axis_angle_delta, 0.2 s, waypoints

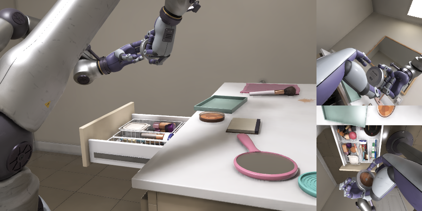R 615 -3 378, 26 94 -21, -18 -17 -97, 33, tips 15 12 137, 26 91 138, 5 32 79, -11 28 71. L 623 30 374, -8 -99 9, -94 4 -35, 87, tips 16 0 137, 27 -104 138, 5 -103 138, -11 -31 89. Camera -147 -676 427, 74 63 -23, 64 -77 -4

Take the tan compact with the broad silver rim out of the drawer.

right position: 0.0 0.0 0.0; gripper: 1.8; thumb: 0.7 4.0 -0.9; index: -0.4 -4.2 -1.2; middle: 0.0 0.0 0.0; ring: 0.0 0.0 0.1
left position: -0.1 -0.9 0.1; rotation: -0.51 0.48 0.71 0.2; thumb: 0.0 0.0 0.0; index: 0.0 0.0 0.0; middle: 0.0 0.0 0.0; ring: 0.0 0.0 0.0
